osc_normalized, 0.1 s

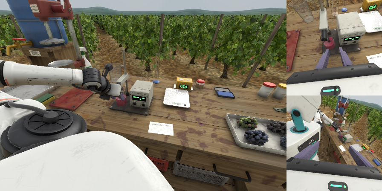R 330 -72 473, -22 87 -44, 95 29 9, 128. L 274 616 122, 47 47 -75, 71 -70 0, 42. Camera 115 76 498, 42 72 -55, 86 -51 0

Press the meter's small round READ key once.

[0.000, 0.000, 0.000, 0.000, 0.000, 0.000, -1.00, 0.072, -0.054, -0.104, 0.019, -0.019, 0.000, 0.97]
